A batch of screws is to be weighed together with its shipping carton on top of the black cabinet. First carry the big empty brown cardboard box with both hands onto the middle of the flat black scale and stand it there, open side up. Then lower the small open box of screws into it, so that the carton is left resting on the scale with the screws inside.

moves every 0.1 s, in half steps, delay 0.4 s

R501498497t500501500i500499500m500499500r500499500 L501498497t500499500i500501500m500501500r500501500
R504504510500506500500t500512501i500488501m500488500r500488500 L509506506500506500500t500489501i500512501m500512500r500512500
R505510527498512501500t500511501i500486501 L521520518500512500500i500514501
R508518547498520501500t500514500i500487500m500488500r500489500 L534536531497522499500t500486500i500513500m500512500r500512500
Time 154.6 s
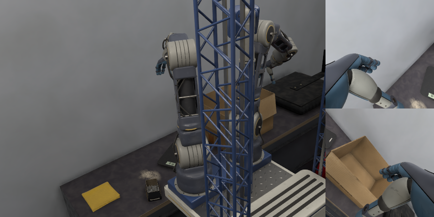C530 R605697652500600500443500582081t513490603i518589604m503590605r489590602e577611578 L484670633500600500557500418081t513510603i518411604m503411605r489410602e503607531

R510524560497530499500t500512500i500489500m500488500r500489500 L542546540497530499500t500488500i500511500m500512500r500512500
R510526567497534499500t500504500i500498500m500498500r500493500 L544550543497534499500t500496500i500502500m500502500r500507500
R510526567498536501500t501515499i500492499m500495499r500493500 L546550542497536499500t500485500i500509500m500505500r500507500
R512526564497536502500t500504500i500498500m500499500 L543548541498536501500t500496500i500502500m500501500r500503500
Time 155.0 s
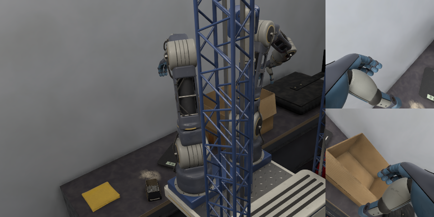C530 R606700658499600499451501587062t513502604i518575605m503578605r489578602e579612582 L488675637500600499549499413063t513499604i518425605m503422605r489422602e502608535

R511526559497538502500t501514499i500492500m500495500 L541546538498536501500t501486498i500508499m500505499
R510524557498538501500t499497500i500501500 L540544536497536499500t500503500i500499500m500503500
R509524558498536501500i500501500 L540544536497538499500
R509524556497536502500 L537544536498538501500
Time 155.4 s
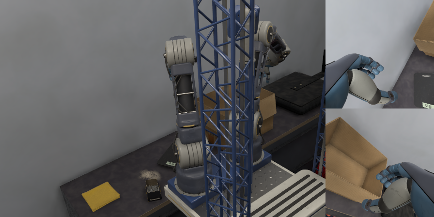C530 R608706673498600496475503597042t513514604i518567605m503571605r490569602e580617592 L498686647499600497525497403043t513486605i518433605m503429605r490431602e500611546

R509524556497536502500t500497500 L537544536497536502500m500501500
R509522556498536501500 L539544535497536502500
R508524554499538503500 L538544533498536501500
R508524554499538503500 L538542533498536501500
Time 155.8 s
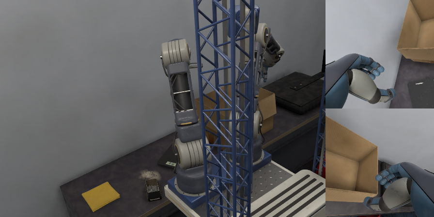C530 R610712686495600494503506600043t512512604i518567605m503568605r490568602e577623603 L506696655497600495497495400043t513488605i518433605m503432605r490432602e496617557

R508526554499536503500 L538544533498536501500
R508526554499536503500 L538546533499538503500
R508528554498536504500 L538548533499538503500
R508530557498538504500 L539550535498536501500
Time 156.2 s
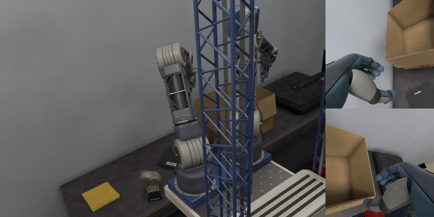C530 R612717698491599494530508595044t512512604i518567605m503568605r490568602e571631615 L514706663494600493470492405044t513489605i518433605m503432605r490432602e491625570

R509532558499538503500 L539552535498536504500
R506534558502536503500 L540554534499536503500
R506534558502534503500 L542556533499534503500
R504534552499530503500 L534554528499530503500
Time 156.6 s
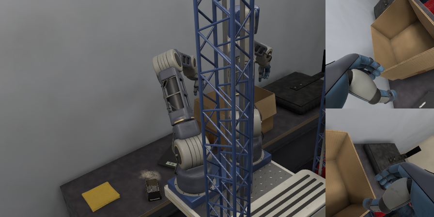C530 R613724711487599496555511583044t513512604i518567605m503568605r490568602e564645628 L523717671491599494445490417044t513489605i518433605m503432605r490432602e487638582

R503534546499526503500 L531550523499526503500
R501532535501520502500 L522544517501520502500
R499528524501514502500 L519536507500512500500
R500516514 L508522502500506500500
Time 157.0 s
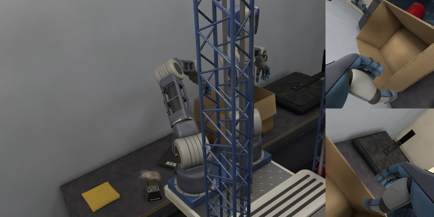C530 R614732724484599499574513567044t513512604i518567605m503568605r490568602e563664638 L531730679487599496426487434044t513489605i518433605m503432605r490432602e489654594

L504508500
hold
hold
hold
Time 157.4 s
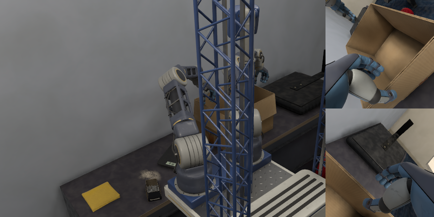C530 R614738730483598501580514558044t513512604i518567605m503568605r490568602e566675641 L535738681485599497419486443044t513489605i518433605m503432605r490432602e491663598

hold
hold
R500494496 L500494496
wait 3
R502514499t500505500i500495500m500495500r500495500 L499516498t500495500i500505500m500505500r500505500
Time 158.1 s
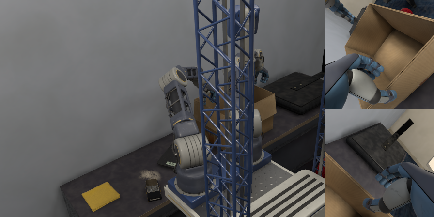C530 R614738730483598501580514558044t513512604i518567605m503568605r490568602e566675641 L535738681485599497419486443044t513489605i518433605m503432605r490432602e491663598

R502534499502502499500 L499534498
R499550498i500495500m500495500r500495500 L499550498t500495500i500505500m500505500r500505500
R499554498t500504500i500495500m500495500r500495500 L500556500t500495500i500505500m500505500r500505500
R501552497t500504500i500495500m500495500r500494500 L501554497t500496500i500505500m500505500r500505500
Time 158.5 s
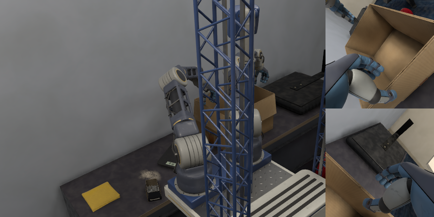C530 R614738730483599501580513558043t513512604i518567605m503568605r490568602e566676641 L535738681485599497419486443044t513489605i518433605m503433605r490432602e491664598

R501544497i500495500m500495500r500494500 L501544497t500496500i500506500m500505500r500505500
R499532498t500503500i500495500m500495500r500494500 L499532498t500495500i500506500m500505500r500505500
R499522498t500503500i500495500m500495500r500494500 L499524498t500495500i500506500m500505500r500505500
R499510498t500504500i500495500m500495500r500494500 Lt500495500i500506500m500505500r500505500
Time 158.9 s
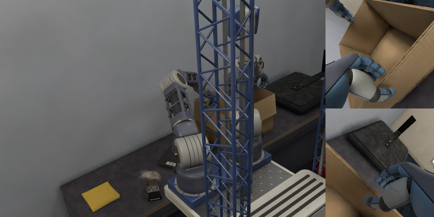C530 R615750730483599501581513557031t513517604i518560605m503561605r490561602e566682643 L535750681485599497419486443031t513483605i518439605m504439605r490439602e491670600

Rt500504500i500495500m500495500r500494500 Lt500495500i500506500m500505500r500505500
Rt500504500i500495500m500495500r500494500 Lt500495500i500506500m500505500r500505500
Rt500504500i500495500m500495500 Lt500495500i500506500m500505500r500506500
Rt500504500i500494500m500494500r500500499 Lt500499500i500506500m500505500r500506500
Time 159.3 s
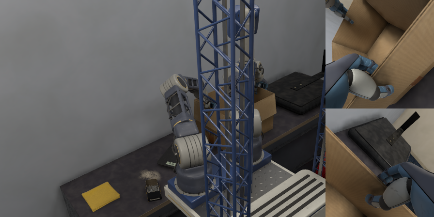C530 R614757730483599501581513558021t513521604i518554605m503555605r490554602e566685643 L535757681485599497419486443019t513478605i518447606m504446605r490445602e491673601

Rt500501500i500499500m500499500r500499499 Li500501499m500505500r500506500
Rt500506498i500496498m500498498r500497499 Lt500497499i500502499m500502500r500507500
Rt501514496i499493497m500497498r500498499 L501500497t501488497i500506498m500501499r500503499
Rt502518494i499491496m500495497r500498499 Lt501481494i499510497m500502498r500503499
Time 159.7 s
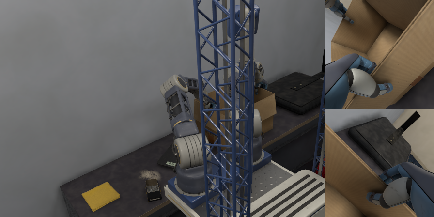C530 R615756730483599502581513558012t513525605i518549606m503549606r489549603e566685643 L535757681485599497419486443010t513475605i518453606m504452606r490452603e491673601

Rr501498499 Lt502477492i499511496m500504497r501504498
Ri500490496m500495498
Lt502479493
Ri500491497 Lm500503499
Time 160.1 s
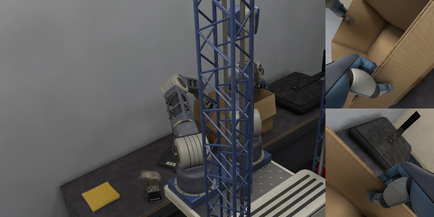C530 R614757730483599502581513558010t513525604i517548605m503549605r489548602e566685643 L535757681485599497419486443009t513475605i518454606m504453606r489455603e491673601

R501494497m501495498 L499496498
R501482497 L501484497
R502468496 L502470496
R501456494 L502456496
R503452493 L501452494
R503454493 L501454494
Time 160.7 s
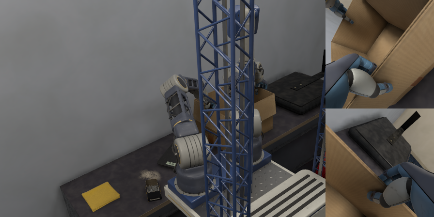C530 R614756730483599502581513558010t513526604i518548605m503548605r490548602e566684643 L535756681485599497419486443008t513474605i518455606m503454605r489455603e491673601

R503462493 L502462496
R501476497 L502476496
hold
R501496497
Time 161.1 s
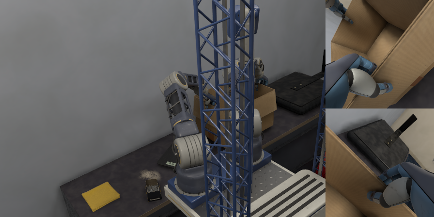C530 R615748730483599502581513558010t513526604i518548605m504548605r490548602e565678642 L535748681485599497419486443007t513474605i518455606m503454605r489455603e491667599

hold
R495496496 L496496498
R479492490e471490499 L479494490
R457488480 L458488479
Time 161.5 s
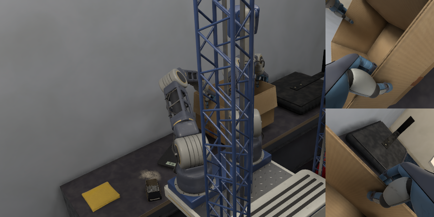C530 R615744729483599502581513558010t513526604i518548605m504548605r490548602e565677642 L535744680485599497419486443007t513474605i518455606m503454605r489455603e491665599

R430482476501498502500 L436484467500496500500r501505497
R413480475500494500500 L424482456500494500500
R402480472500490500500 L417480448500492500500e432456456
R399480472500490500500 L418482445500490500500
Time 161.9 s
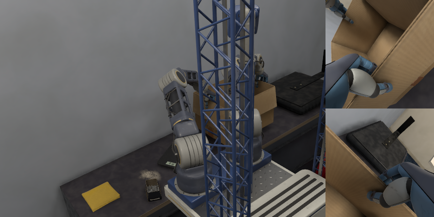C530 R610743727483599502581513558010t513526604i518548605m504548605r490548602e559674641 L531743678485599497419486443007t513474605i518455606m503454605r489455603e487663597

R399480472500490500500 L420482442500488500500
R398484470498488501500 L422484441500488500500
R398486470498488501500 L421486439500486500500
R398486470500488500500 L423486438500486500500
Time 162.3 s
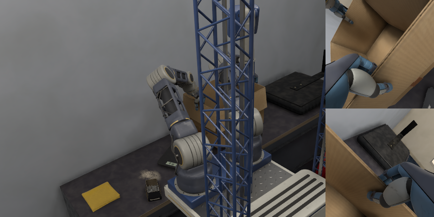C530 R593740723483599501577513562010t513526604i518548605m504548605r490548602e543663636 L516740670486599496422487439007t513474605i518455606m503454605r490455602e473653588

R399486467500488500500 L426488436500488500500
R400488466500488500500 L428490435500488500500
R401492463498486501500e440484458 L429494434498486501500
R402494461498486501500e442488457 L431496432498486501500
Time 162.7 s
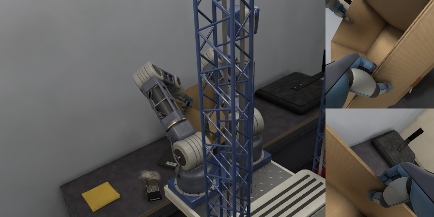C530 R571737717483599500572513568010t513526604i518548605m504548605r490548602e529655628 L499738657486599495428487432007t513474605i518455606m503454605r490455602e463644576

R402498458500488500500e447486453 L432498430500488500500
R403500455500488500500 L432500430500488500500
R403504452500488500500 L433506429500488500500
R408510452500490500500 L434510430500490500500
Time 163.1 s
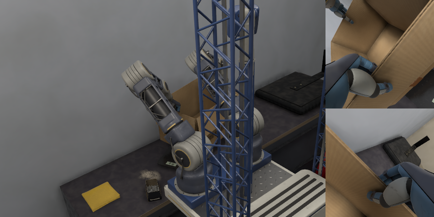C530 R549736709483599498564513575010t513526604i518548605m504549605r490548602e517650618 L483736643487599494435487425007t513474605i518455606m503454605r490455602e455637562

R420522456498492501500 L443522439500490500500
R437534464498492501500 L456534450500492500500
R463546479 L478546469
R489550490500498500500 L496552486498498501500
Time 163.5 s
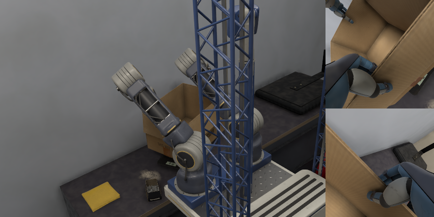C530 R527737699484599497558512581010t513526604i518548605m504549605r490548602e506648608 L468738627487599493442487419007t513474605i518455606m503454605r490455602e447635548

R502544496 L505544497
R502530499 L503528498t502479493r500504498
R502514499 L502514499
hold
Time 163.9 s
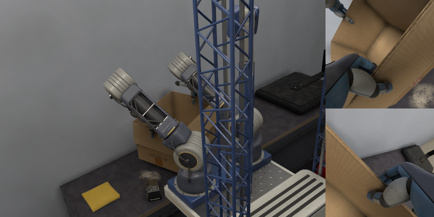C530 R516746693484599495554513583010t513526604i518548605m504549605r490548602e502652606 L460746618488599492446487417007t513474605i518455606m503454605r490455602e443639547

R502496499
hold
hold
hold
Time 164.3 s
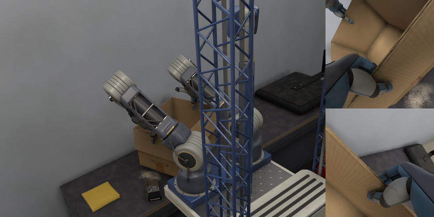C530 R516751693484599495554513583010t513526604i518548605m504549605r490548602e502654608 L460752618488599492446486417007t513474605i518455606m503454605r489455602e442641549

hold
R500498500
hold
R502498499
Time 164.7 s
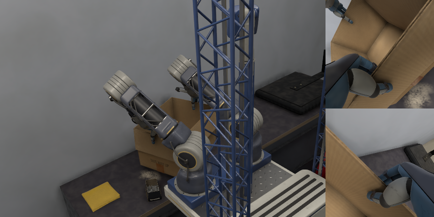C530 R516751693484599495554513583010t513526604i518548605m504549605r490548602e502654608 L460752618488599492446486417007t513474605i518455606m503454605r489455602e442641549

hold
hold
R502500499t501509497i499495498m500498499r500499500 Lt501489497i499505498m500501499r501502499
Rt500501500i500499500m500499500r500499500 L500502500t500501500i500501500m500501500r500501500
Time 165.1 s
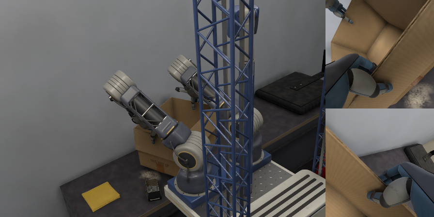C530 R516751693484599495554513583010t513526604i518548605m504549605r490548602e502654608 L460752618488599492446486417007t513474605i518455606m503454605r489455602e442641549

Rt500498500i500502500m500502500r500502500 Lt500502500i500498500m500498500r500498500
Rt500496500i500504500m500504500r500504500 Lt500504500i500496500m500496500r500496500
Rt500490500i500514500m500511500r500512500 L501500497t500508499i500486499m500492499r500489500
R501494497t500479500i500521500m500521500r500523500 L501496497t500519499i501474499m500478500r500480500
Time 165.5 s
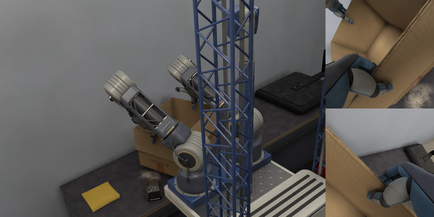C530 R516752693484599495554513583010t513525604i518548605m504549605r490548602e502654608 L460752618488599492446486417008t513474605i518454606m503453605r489454602e442641549

R500476496t500471500i500531500m500526501r500530500 L501482497t500527499i500470499m500473501r500468500
R496452490502498499500t500475499i500526499m500529500r500524501 L501468497t500525499i500470498m500470501r500467500
R486434474502492499500t500484498r500516500 L501452494m500480501r501479500
R475428457500484500500i500508498r500509499 L502442492t500509498m500486499r500489499
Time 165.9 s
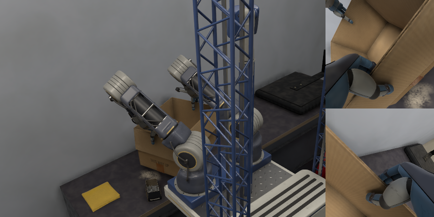C530 R516752693484599495554513583026t513518605i518557606m504556605r490556602e502654608 L460752618488599492446486417022t513481605i518446606m503448605r489447602e442641549

R467434440499474498500m500504499r500506499 L502440489503506501500
R460448430498468497500 L502440485503510501500r500498499
R457462425498464497500 L502444477501512502500
R458472427498464497500 L501452471502512503500
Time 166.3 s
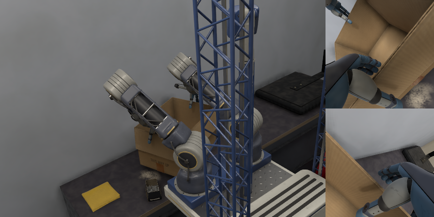C530 R514741689484599495550512586081t513490604i518586605m504587606r490585603e502644600 L460745618488599492446486417081t512508604i518412604m503415606r489413603e444635544

R459480429499464498500 L502460466502512503500
R460484430499464498500 L503468460501512502500
R459488431501464497500 L504478455501514502500
R460490433500466496500 L503488453501514502500
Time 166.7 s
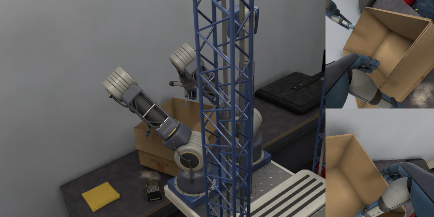C530 R505731675488599491528512595081t513489603i518589604m504590605r490590602e508631588 L460733614486599494440487421081t512511603i518411604m503410605r489410602e445630534

R461492435500466496500 L501500452503512501500
R463496434499464498500 L500512455503512501500
R464498435499464498500 L499520458501514502500
R465498437501464497500 L498524463502514503500
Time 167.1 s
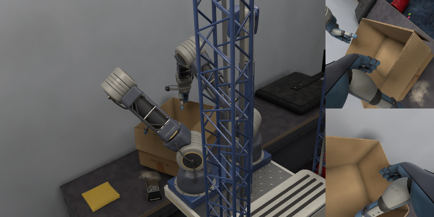C530 R496728659493599488502512599081t513489603i518589604m504590605r490590602e514623579 L461727605484599497433487427081t512511603i518411604m503410605r489410602e446628523

R463498438501464497500 L497528466504512502500
R465500437501466497500 L497530469503512501500
R465504437501466497500 L495532470501514502500
R465506437501464497500 L495534473501514502500t500499500
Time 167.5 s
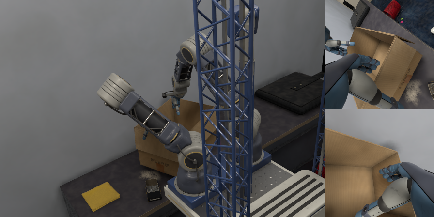C530 R487728644500599487472512595081t513489603i518589604m504590605r490590602e519619575 L460731595482598501425487435081t512511603i518411604m503410605r489410602e442630516

R466508439502464499500 L496534474502512503500
R466510439502464499500 L496534474504512502500
R466514439501464497500 L496536474503514501500
R467518440501466497500 L494536475501514502500
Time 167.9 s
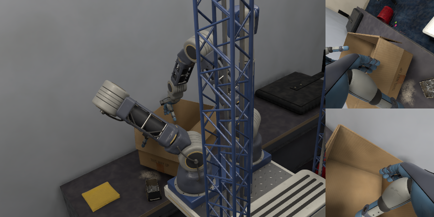C530 R480729632505599489451512586081t513489603i518589604m504590605r490590602e522616573 L459737589481598504420487441081t512511603i518411604m503410605r489410602e438635513

R470524441502466499500 L495536477501514502500
R470528441502464499500 L495536477504512502500
R470534441502464499500 L494538475504512502500
R471538443502464499500 L495538477503514501500
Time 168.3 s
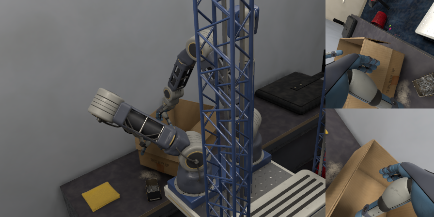C530 R472731619510599492430513570081t513489603i518589604m504590605r490590602e523616574 L458745584481598508415488449081t512510603i518411604m503410605r489410602e433641511

R474546448502464499500 L495540477503514501500
R475550450503464501500 L493542478503512501500
R477556453503466501500 L493542478503512501500
R479564456503466501500e455546538 L493542478501514502500
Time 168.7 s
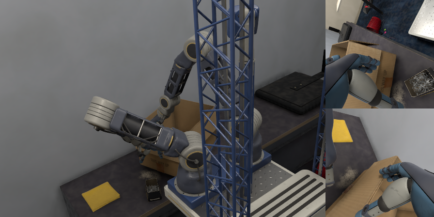C530 R465739606513599496414513549081t513489603i518589604m504590605r490590602e519620578 L456754579481597512410487458081t512510603i518411604m503410605r489410602e428648509

R484572463503464501500 L492544477502514503500
R489576467503464498500 L492546477504512502500
R491578470503466498500 L492548477503512501500
R492578477503468501500 L493546478503512501500
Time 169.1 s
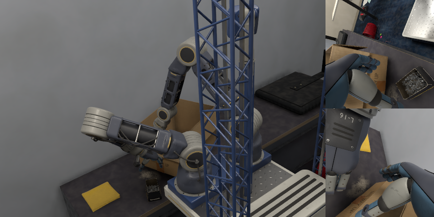C530 R460751596513599502404513525081t513489603i518589604m504590605r490590602e509628585 L455763575482597516407488466081t512510603i518411604m503410605r489410602e424656507

R498574485501474502500 L493542481503510501500
R500564488501478502500 L495534484501508502500
R502548492501486502500 L497526488500504500500
R502534496500494500500 L496520490
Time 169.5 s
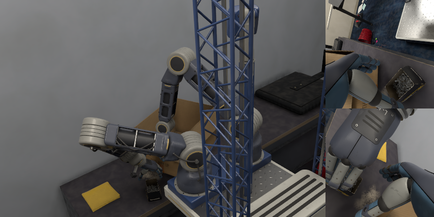C530 R457768590513599508401513499081t513489603i518589604m504590605r490590602e499642592 L453774570483597520404488476081t512510603i518411604m503410605r489410602e420666505

R502518499500498500500 L498510494
hold
hold
hold
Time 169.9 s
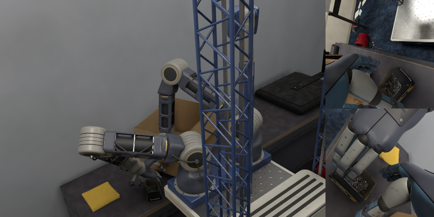C530 R457781587511599510402513485081t513489603i518589604m504590605r490590602e493653596 L451781567484596522403488480081t512510603i518411604m503410605r489410602e418672503

hold
L503498501
hold
hold
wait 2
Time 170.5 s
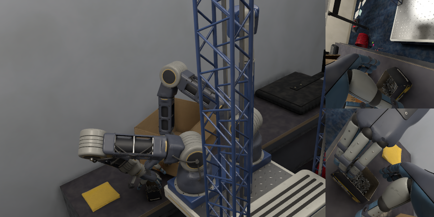C530 R457782587511599510402513485081t513489603i518589604m504590605r490590602e493653597 L451782567484596521403488480081t512510603i518411604m503410605r489410602e418672504

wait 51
R489510498503500498500 L507508515503500501500
R476524496507500496500 L511522529504500500500
R476542496507500493500 L513536532506500501500
R485552498508500495500 L513546527506500501500
R494550499505500497500 L510548515504500500500
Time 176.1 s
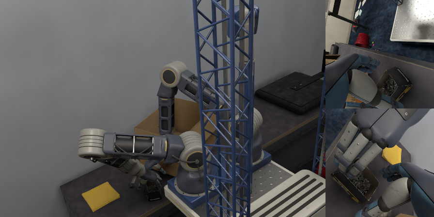C530 R456783588512599511402513485081t513489603i518589604m504590605r490590602e492654596 L452783568484596522403488480081t512510603i518411604m503410605r489410602e418672505

R500544500 L506546506
R500534500 L503536501
R502524499 L502526499
R502510499
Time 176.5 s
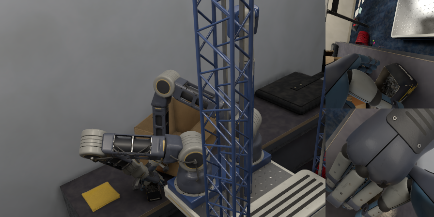C530 R452793587516597516403518486081t513489603i518589604m504590605r490590602e484663590 L454792574484595526403489480081t512510603i518411604m503410605r489410602e415681513

R502502499 L502502499
hold
hold
Rt500501500
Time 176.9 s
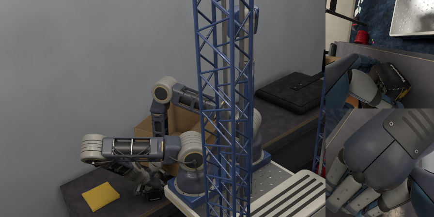C530 R452799587516597516403518486081t513489603i518589604m504590605r490590602e482669591 L454799574484595526403489480081t512510603i518411604m503410605r489410602e415686515

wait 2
Rt500509501i500493501m500494500r500494500 Lt500491502i499507502m501506500r500506500
Rt500517501i500484501m500488500r500488500 Lt500482502i499517502m501512500r500512500
Rt500516501m500488500r500489500 Li500516501m500512500r500512500
Rt500500501i500498500m500488500r500489500 Lt500499500i500511500m500512500r500512500
Rt500505501i499496501m500499500r500499500 Lt500497500i500501500m500499500r500503500
Rt500516501i499492501m500499500r500499500 Lt501487501i500504501m500500501r500501500
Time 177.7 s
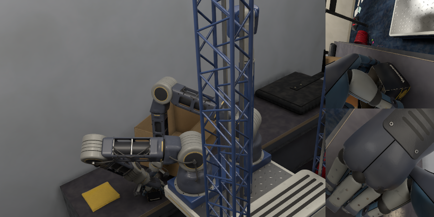C530 R452799587516597516403518486073t513497604i518582605m504584605r490584602e482669591 L454799574484595526403489480074t512503604i517418606m504416605r489416602e415686515

Rt500527499i499488501m500498500 L500498500t502477500i499508501m500501500r500501500
Rt500525499i500487501m500495500r500498500 Lt501478500i499511501m500505500
R500496500t500521499i500486501m500493500r500496500 L502494499t500479499i499515501m500508499r500503500
R499476498i500485501r500495501 L502476499r500504500
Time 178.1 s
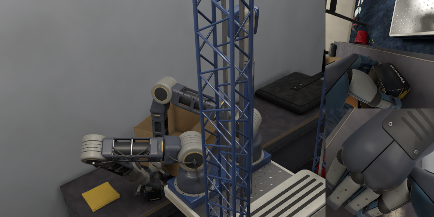C530 R452799587516597516403518486070t513498604i518580605m503581605r490580602e482669591 L454799574484595526403489480068t513500604i518420605m504420606r489423602e415686515

R496456498 L499456498
R493446497t501519500 L497446495m500505500
R495450496 L497450495
R496468498 L498468497499500503500
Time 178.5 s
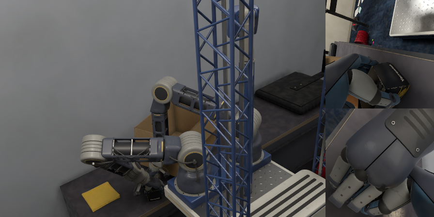C530 R452796587515598516403518485065t512503604i518580605m503581605r490581602e483667591 L454795574484595526403489480063t513497605i517421605m503422605r489423602e415685514

R499488498
hold
L502498499
Lt499481499i501514500m501505500r501504500
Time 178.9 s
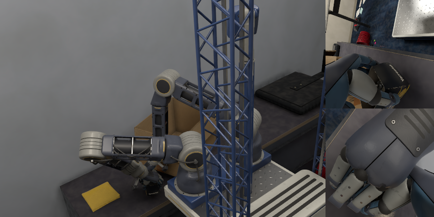C530 R451788587515598516403518485065t512503604i518580605m504581605r490581602e486658589 L453787573484595526403489480063t513496605i517421606m503422605r489423602e416677510

hold
hold
hold
hold
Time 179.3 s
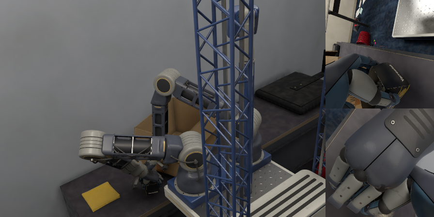C530 R451788587515598516403518485065t512503604i518580605m504581605r490580602e486658589 L453787573484595526403489480063t513496605i517421605m503422605r489423602e416677510

hold
R498474501t502519500i499486501r500497500 L501474502
R496448505 L499448506t498480499
R495422510 L496422509
